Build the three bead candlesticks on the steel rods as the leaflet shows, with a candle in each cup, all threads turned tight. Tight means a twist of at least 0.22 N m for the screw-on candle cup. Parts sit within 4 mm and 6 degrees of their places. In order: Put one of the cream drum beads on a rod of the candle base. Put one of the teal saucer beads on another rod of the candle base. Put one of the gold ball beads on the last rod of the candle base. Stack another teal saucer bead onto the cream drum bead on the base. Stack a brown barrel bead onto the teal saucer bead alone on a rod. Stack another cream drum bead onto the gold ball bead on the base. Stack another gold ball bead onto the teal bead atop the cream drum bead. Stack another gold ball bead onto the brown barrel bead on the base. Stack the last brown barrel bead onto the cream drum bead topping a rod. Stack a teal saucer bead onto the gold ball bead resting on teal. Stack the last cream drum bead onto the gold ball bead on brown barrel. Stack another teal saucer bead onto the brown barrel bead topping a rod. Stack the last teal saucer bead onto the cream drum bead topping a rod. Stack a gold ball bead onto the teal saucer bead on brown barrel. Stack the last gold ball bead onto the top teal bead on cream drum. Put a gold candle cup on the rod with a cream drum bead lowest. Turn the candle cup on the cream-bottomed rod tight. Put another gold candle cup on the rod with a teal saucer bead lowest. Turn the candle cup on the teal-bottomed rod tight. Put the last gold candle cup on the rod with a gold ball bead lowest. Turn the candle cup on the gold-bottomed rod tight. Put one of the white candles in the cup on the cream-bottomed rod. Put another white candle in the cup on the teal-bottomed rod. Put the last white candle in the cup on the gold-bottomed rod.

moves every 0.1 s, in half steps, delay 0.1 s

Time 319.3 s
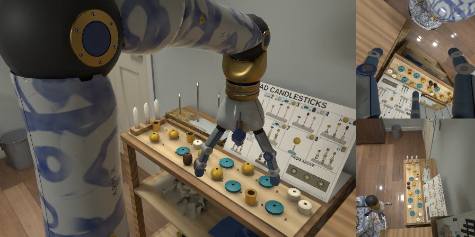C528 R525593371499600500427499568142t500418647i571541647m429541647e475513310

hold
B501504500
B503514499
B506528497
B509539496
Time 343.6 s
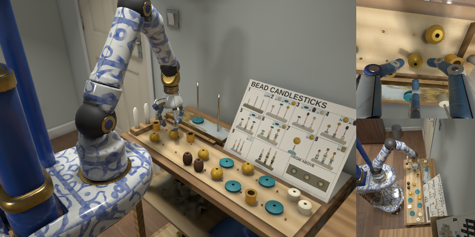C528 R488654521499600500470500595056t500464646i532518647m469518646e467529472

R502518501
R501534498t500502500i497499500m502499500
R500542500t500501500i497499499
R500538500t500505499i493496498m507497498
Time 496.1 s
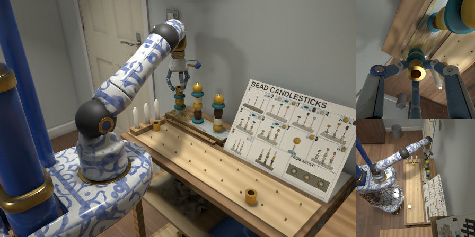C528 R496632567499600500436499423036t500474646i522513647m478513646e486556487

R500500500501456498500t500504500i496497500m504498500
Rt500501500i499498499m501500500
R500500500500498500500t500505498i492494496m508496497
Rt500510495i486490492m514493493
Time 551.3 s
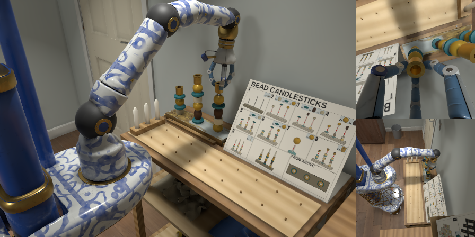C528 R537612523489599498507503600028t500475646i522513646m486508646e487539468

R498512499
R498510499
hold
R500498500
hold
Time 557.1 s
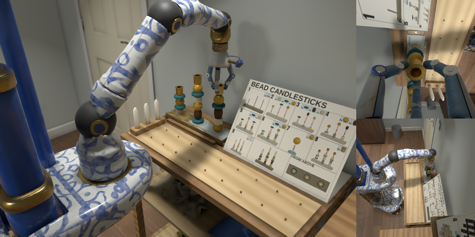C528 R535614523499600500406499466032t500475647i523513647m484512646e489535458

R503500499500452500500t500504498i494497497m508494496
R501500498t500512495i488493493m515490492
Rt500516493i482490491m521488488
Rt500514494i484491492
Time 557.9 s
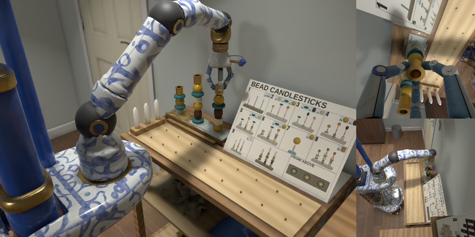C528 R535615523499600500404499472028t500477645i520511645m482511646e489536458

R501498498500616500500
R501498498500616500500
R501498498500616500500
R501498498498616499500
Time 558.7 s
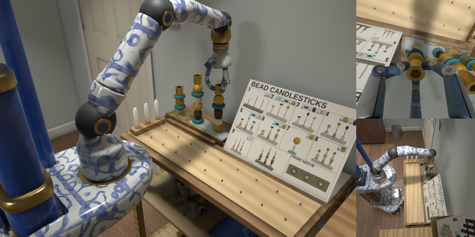C528 R536615522499600500470500595028t500477645i520511645m483511647e483533463

R498498499500614500500
R498498499500614500500
R500500500500612500500
R499500502500614500500
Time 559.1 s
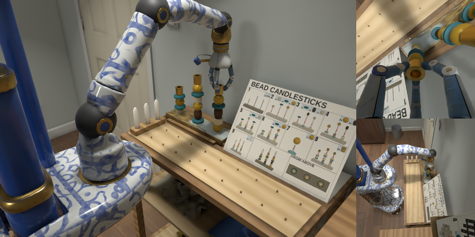C528 R536615522499600500558501582028t500477645i520511645m483511647e480533467

R497498501500614500500
R497498501500614500500
R497498501500612500500
R497498501500612500500t500512495m519487488
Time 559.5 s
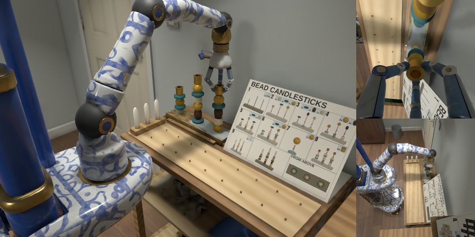C528 R536615522499600500597501523028t500477645i520511645m483511647e477533469

R497498501498612499500
R499498502498612499500
R499498502500614500500
R499498502501614498500
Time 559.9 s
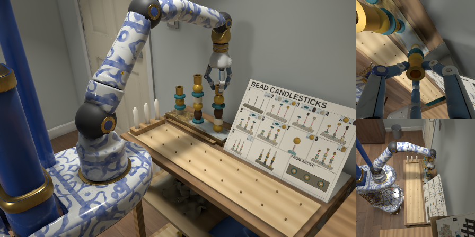C528 R536615522499600500578501437028t500477646i520511645m482511647e474534474

R499498502501614498500
R499498502500614500500
R500500500500612500500
R500498500500612500500
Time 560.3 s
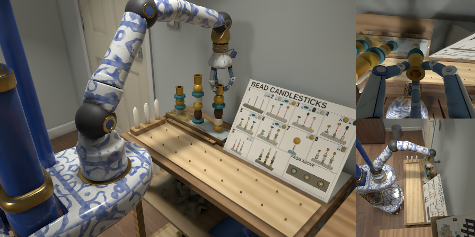C528 R536615522499600500517500402028t500477646i520511645m482511646e471534476

R500498500500614500500t500507497i491496496m511493494
R500498500500614500500t500501500i499500500m501499500
R501498498500572500500t500499500i501500500m499500500
R501500498500486500500t500498500i501501500m499500500
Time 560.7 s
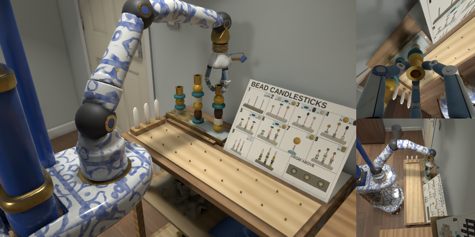C528 R535615522499600501440500420031t500476646i521512645m481512647e468535480

R501500498498418499500t500498500i501501500m499501500
R500500500498390499500i502501500
R500500500500386500500m500501499
R500500500499386502500i500500499
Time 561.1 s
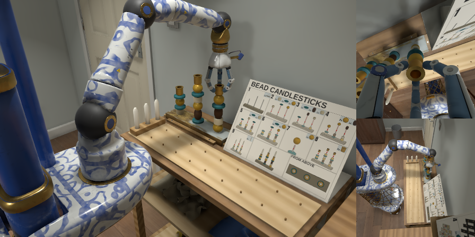C528 R536615522500600500504500400035t500474646i523513645m480513647e470534477

R500498500500388500500t500501499
R500498500500388500500i499500500m499500500
R500500500502386501500t500499500i500500501m498501500
R500500500499386502500t500499500m498501500
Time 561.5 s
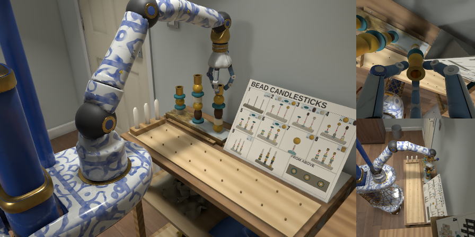C528 R536615522500600500568500427034t500475645i522513645m479512647e473533474

R501500498500386500500t500499501m497502500
R500498500500388500500t500499501i501500501m498501500
R500500500500388500500
R500500500499388502500t500499500i501501500
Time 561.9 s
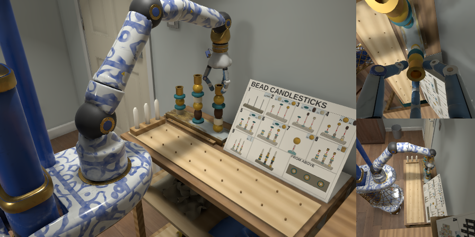C528 R536615522500600500599500511038t500473646i523513646m476514647e476533470

R500500500499388502500t500499500i501501500
R500500500500386500500
R500500500500386500500
R501498498500386500500
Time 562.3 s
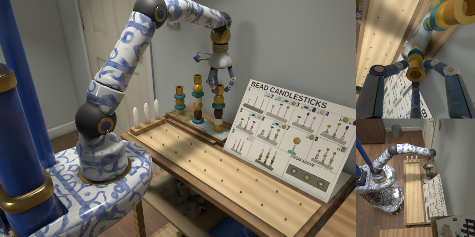C528 R536615522500600500568500573039t500472646i524514646m476514647e478533468

R500500500499388502500
R500500500499388502500
R500500500500388500500
R500498500500386500500
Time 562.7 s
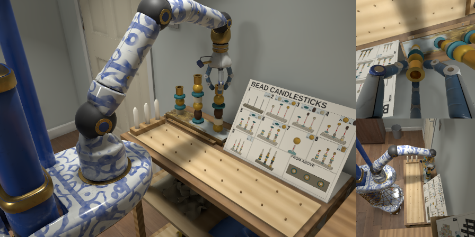C528 R536615522499600500493500600039t500472646i524514646m476514647e482533465

R500498500500386500500
R500500500500388500500
R500500500500388500500
R500500500500386500500
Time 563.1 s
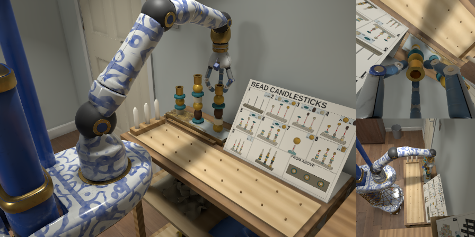C528 R536615522499600500416500555039t500472646i524514646m476514647e485534461

R500500500500386500500
R501500498500386500500
R499500497500388500500t500504500i496498500m504497500
R500500500500388500500
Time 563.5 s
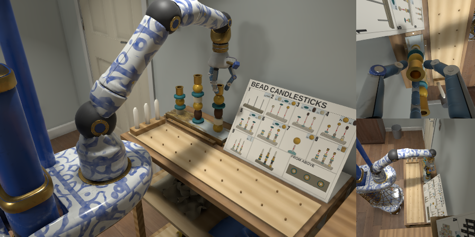C528 R536615522499600500403499476038t500473646i524514646m476514647e489535458

R500500500500408500500t500505500m504498500
R500500500500450500500t500505500i496498500m505498500
Rt500502499i498498499m504499498
Rt500506497i492495496m510495495
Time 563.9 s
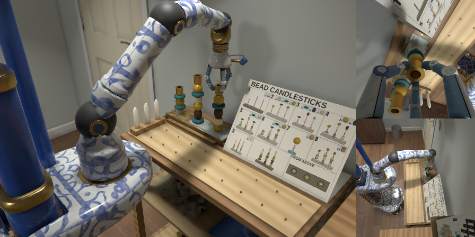C528 R536615522500600500421500438032t500476647i520512647m479511647e491536456

Rt500510495i487492493m515493492
Rm514493494
R500498500500506500500t500510496i488493495m514493494
R500498500500540500500
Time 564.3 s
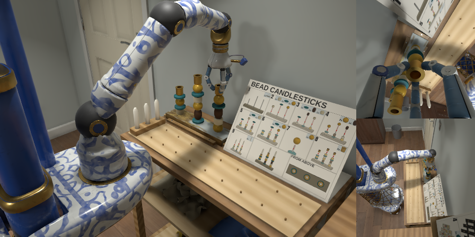C528 R536615522499600500421500439029t500477646i520511646m480511646e491536456

R500498500500582500500t500510496i487493494
R500498500500608500500t500511495i485493493m514491493
R500498500500614500500t500513495i483493492m516490492
R500498500500614500500t500514494i481492491m517488491
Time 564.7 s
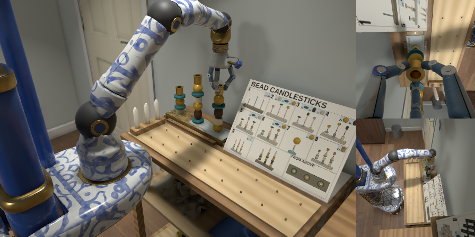C528 R536615523499600500400499504029t500477646i520510646m481512646e488535459

R499498497500614500500
R499498497500614500500
R498498499500612500500
R500498500500612500500
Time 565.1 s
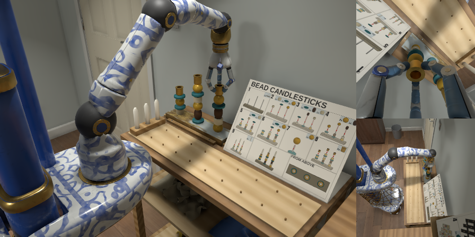C528 R536615522499600500427499569029t500478646i519511646m481511646e485534461

R500498500500612500500
R500498500500614500500
R498498499500614500500
R498498499500614500500
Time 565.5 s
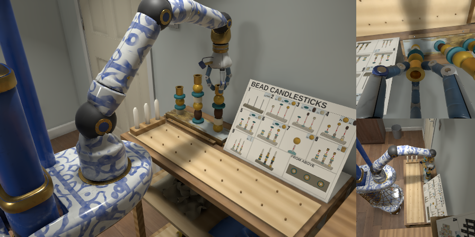C528 R536615523499600500500500600029t500478646i519511646m481511646e482533465

R498498499500614500500
R500498500500614500500
R500498500500612500500
R498498499500612500500
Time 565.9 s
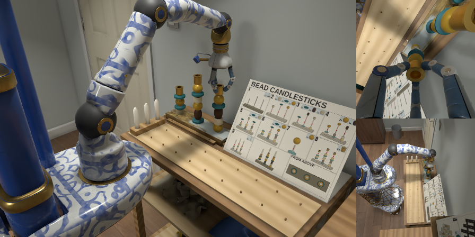C528 R536615522499600500573501568029t500478646i519511646m481511646e479533468

R498498499500614500500
R498498499500614500500
R498498499500614500500
R498498499500612500500
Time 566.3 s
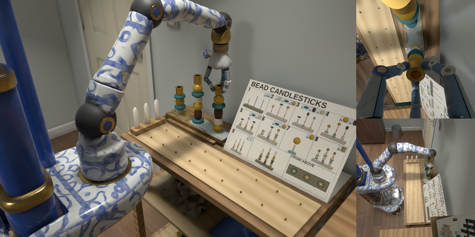C528 R536615522499600500599501483029t500478646i519511646m481511646e475533472

R500498500500612500500
R500498500500614500500i481492490m517487490
R498498499500614500500
R498498499500614500500
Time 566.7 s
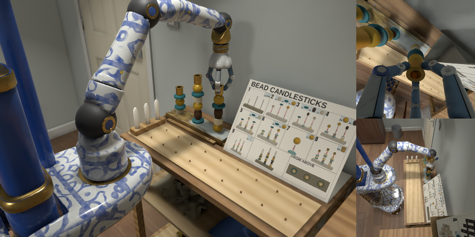C528 R536615522499600500563501423029t500478646i519511646m481511646e473534474

R498498499498612499500
R498498499498612499500
R498498499500614500500t500511496i485494493m514490493
R498498499500614500500t500504499i494498498m506496498
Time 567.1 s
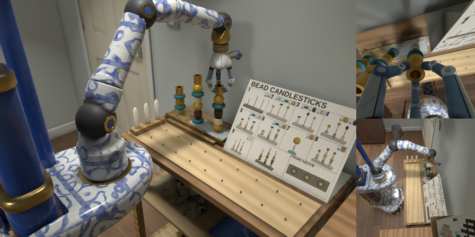C528 R536615522499600500477500403029t500478646i519511646m480511646e470535479

R498498499500604500500t500499500i501500500m499500500
R500498500500530500500i501501500m499501500
R500498500500446500500t500499500i501501500m498501500
R500500500500398500500t500498500i501501500m498501500
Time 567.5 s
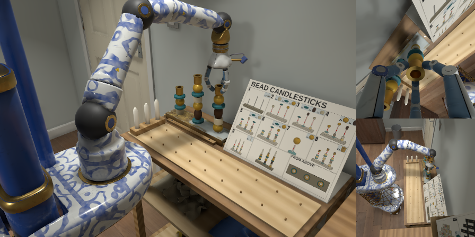C528 R536615522499600500447500415033t500475646i521512646m479512647e468536480

R500500500500386500500t500498499
R500500500500386500500t500499499
R500498500500386500500
R500498500500388500500m499501499
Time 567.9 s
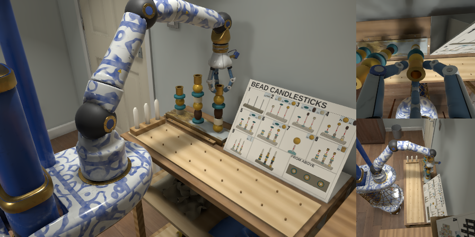C528 R536615523499600500534500406036t500474646i522513646m478512647e472534476

R500498500500388500500t500499501i501501500m499501500
R500500500500386500500
R500500500500386500500
R500500500502388501500m499501500
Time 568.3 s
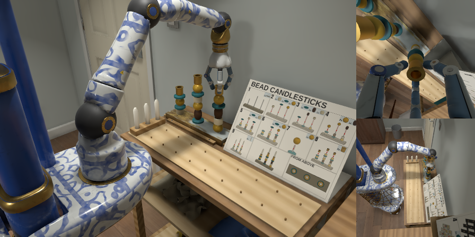C528 R535615523499600500592500461038t500473646i523514646m477513646e474533473

R501500498502388501500t500499500i501500500
R501498498500386500500
R500498500500386500500
R500500500499388502500
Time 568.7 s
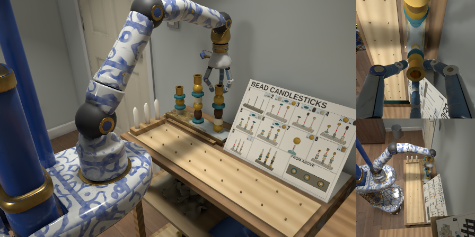C528 R536615523499600500591500540039t500472646i524514646m476514646e477533469

R500500500499388502500
R500500500500386500500
R500500500500386500500
R500500500500388500500
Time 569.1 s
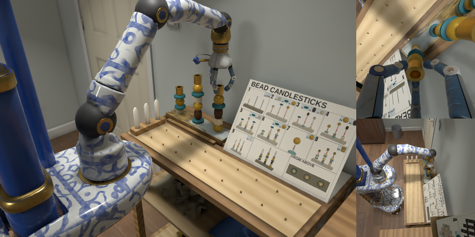C528 R535615522499600500533500594040t500472646i524514646m476514646e480533466

R500500500500388500500
R500500500500388500500
R500498500500386500500
R500500500500386500500
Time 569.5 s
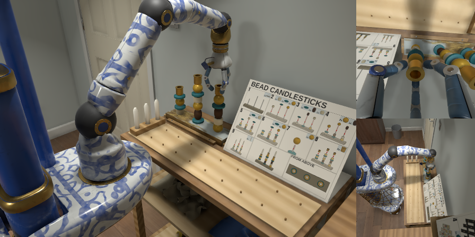C528 R535615523499600500463500593040t500472646i524514646m476514646e483533464

R500500500500386500500
R500500500500388500500
R500500500500388500500
R499500497500388500500
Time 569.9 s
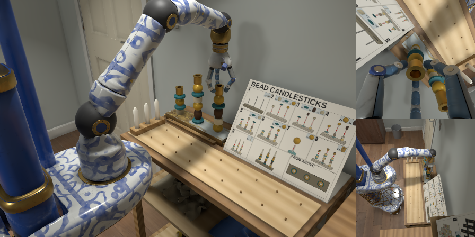C528 R536615523499600500407499537040t500472646i524514646m476514646e486534461

R498498499500386500500t500502500i498499500m501499500
R500498500500386500500t500505500i496498500m504498500
R500500500500392500500
R500500500500428500500t500505500i496498500m504498500
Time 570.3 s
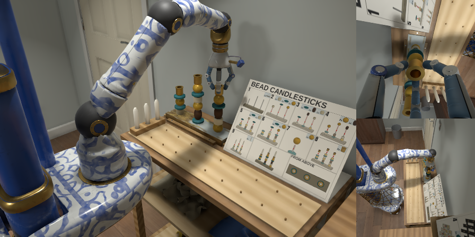C528 R535615523499600500410499457035t500475646i522513646m478513646e489535458

R500500500t500499500i500499500m504498500
R500500500500494500500t500501500i499499500m500499500
Rt500506498i493495497m507496497
Rt500512496i486492494m512493494
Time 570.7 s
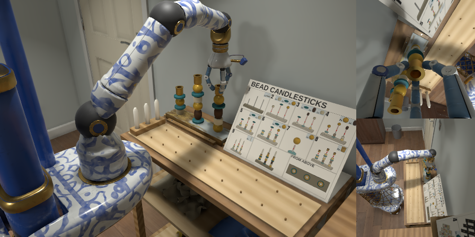C528 R535615522499600500422499438030t500477647i520512647m480511646e491536457

Rt500511495i486492493m513492493
hold
R500498500500522500500
R500498500500564500500t500510496m512493494
R500498500500598500500
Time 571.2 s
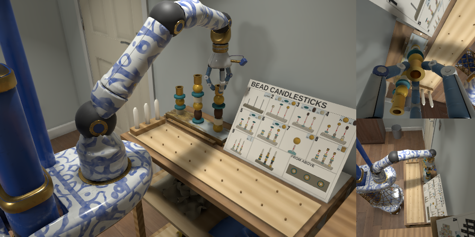C528 R536615522499600500411499455029t500477646i520511646m481511646e490536457

R500498500500612500500t500511496i486492494m513492494
R500498500500614500500t500513495i484491492m515491493
R500498500500614500500t500514494i482490491m517490491
R498498499500612500500t500515494i481490490
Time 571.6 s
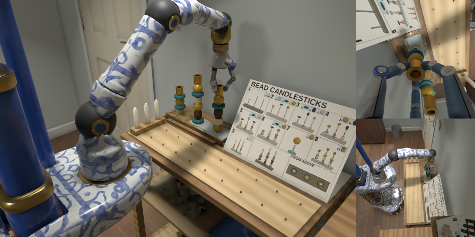C528 R536615523499600500403499524029t500478646i520511646m481511646e487535460

R498498499500614500500m517490491
R500498500500614500500
R500498500500614500500
R498498499500612500500
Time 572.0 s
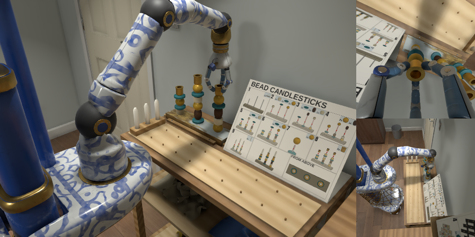C528 R536615522499600500451499587028t500478646i519511646m481511646e484534463

R498498499500612500500
R499498502500614500500
R500498500500614500500
R500498500500614500500
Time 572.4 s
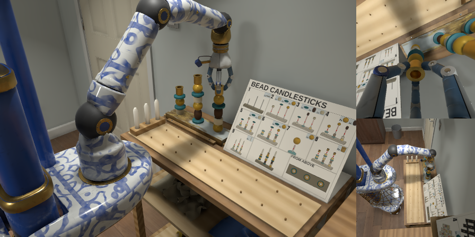C528 R536615522499600500530500595028t500478646i519511646m481511646e481533466

R498498499500614500500
R498498499500612500500
R500498500500612500500
R500498500500612500500
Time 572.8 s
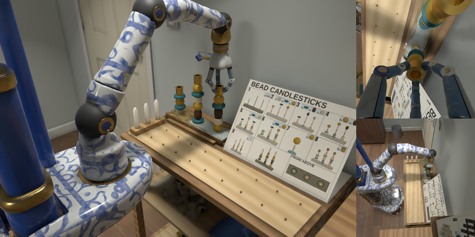C528 R536615522499600500590501543028t500478646i519512646m481511646e478533469

R500498500500614500500
R500498500500614500500
R500498500498614499500
R498498499498612499500
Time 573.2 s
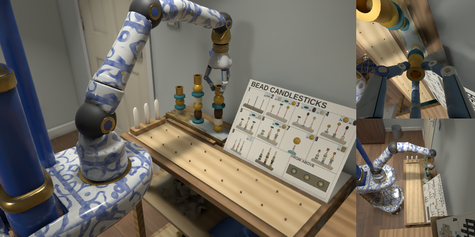C528 R536615522499600500589501454028t500478646i519512646m481511646e474534473

R498498499501612498500
R498498499501612498500
R500498500500614500500
R500500500500614500500
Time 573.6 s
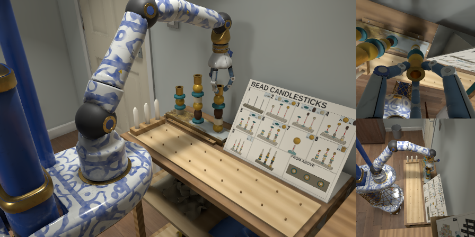C528 R536615523499600501537501407028t500478646i519512646m481511646e472534475

R498498499500614500500
R498498499500614500500t500508497i490494496m510494496
R500500500497614501500t500501500i499500500m501500500
R498498499498572499500t500499500i500501500m499500500
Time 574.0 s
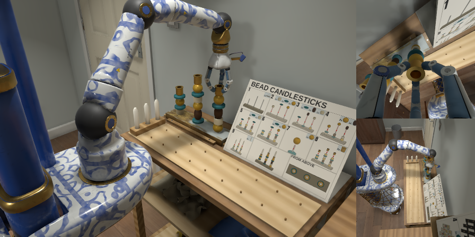C528 R536615523499600501457500410029t500478647i520512646m481511646e469535479

R500500500500486500500t500499500i501501500m498501500
R500500500500416500500t500498499i501501499
R500500500500390500500t500498499i501501499m498501499
R500500500500386500500t500497500i502501500m498501500
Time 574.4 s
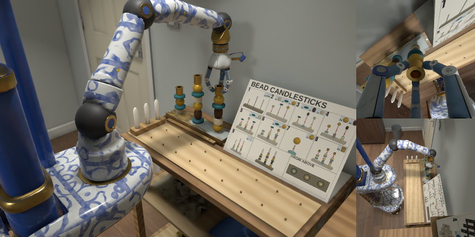C528 R536615523499600500473500404034t500475646i522513646m479512646e469535480

R501500498500386500500t500498500m498501500
R500500500500386500500m499501500
R498498499500386500500t500499500i501500500m499501500
R500498500500388500500
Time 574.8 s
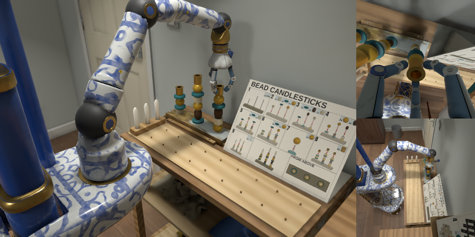C528 R535615523500600500561500421038t500473646i523514647m477514646e472534475

R500500500499388502500
R500500500499388502500
R500500500502386501500
R500500500502386501500
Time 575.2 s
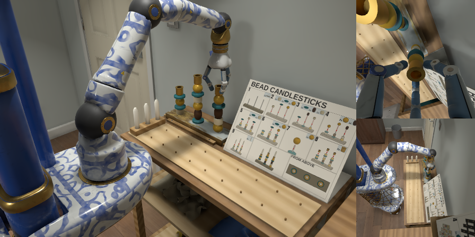C528 R535615523499600500600501490039t500472646i524514646m477514646e476533471

R500500500500388500500
R500498500500388500500
R500498500500388500500
R501500498500388500500
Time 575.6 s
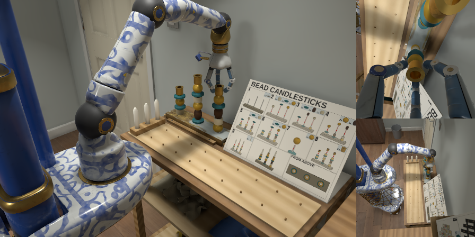C528 R535615523499600500575500566039t500472646i524514646m477514646e478533468

R500500500500386500500
R500500500499386502500
R500500500500386500500
R500500500500388500500
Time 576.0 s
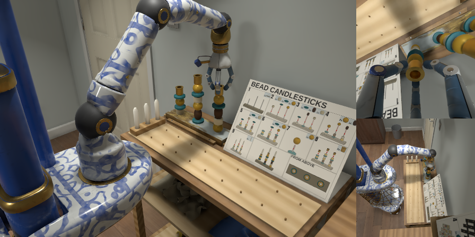C528 R535615523499600500513500599039t500472646i524514646m477514646e481533466

R500498500500388500500
R500500500500388500500
R500500500500386500500
R500500500500386500500
